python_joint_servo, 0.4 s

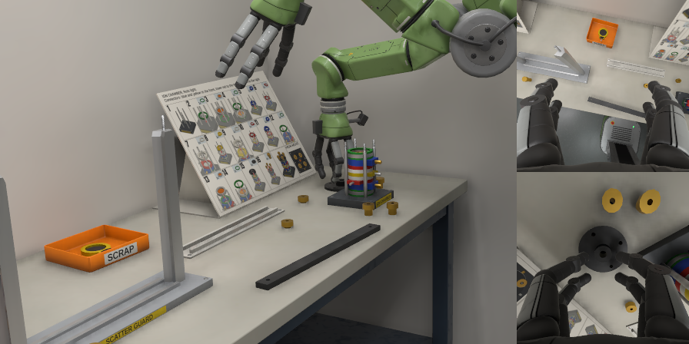R joints 2 33 11 36 151 96 0, 611 -215 36, 0 0 -100, -85 52 0, 38, tips 19 -27 147, 18 27 146, -18 27 146, -18 -27 147. L joints 21 -35 80 90 134 136 -149, 469 321 348, 47 8 -88, 17 -98 0, 126, tips 18 74 147, 18 -74 147, -18 -74 147, -18 74 147. Torso joints 847. Base. Camera -234 1352 478, 55 -80 -23, -83 -55 -5
right.servo_j([0.034, 0.579, 0.185, 0.636, 2.638, 1.673, 0.008])
right.gripper.move(0.038)
right.move_thumb(0.019, -0.027, 0.147)
right.move_index(0.018, 0.027, 0.146)
right.move_middle(-0.018, 0.027, 0.146)
right.move_ring(-0.018, -0.027, 0.147)
left.servo_j([0.366, -0.617, 1.390, 1.579, 2.345, 2.376, -2.604])
left.gripper.move(0.126)
left.move_thumb(0.018, 0.074, 0.147)
left.move_index(0.018, -0.074, 0.147)
left.move_middle(-0.018, -0.074, 0.147)
left.move_ring(-0.018, 0.074, 0.147)
torso.move(0.847)
base.move(0.000, 0.000, 0.000)

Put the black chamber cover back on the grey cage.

right.servo_j([0.032, 0.625, 0.128, 0.585, 2.670, 1.596, -0.025])
right.gripper.move(0.031)
right.move_thumb(0.019, -0.021, 0.147)
right.move_index(0.018, 0.022, 0.146)
right.move_middle(-0.018, 0.022, 0.146)
right.move_ring(-0.018, -0.021, 0.147)
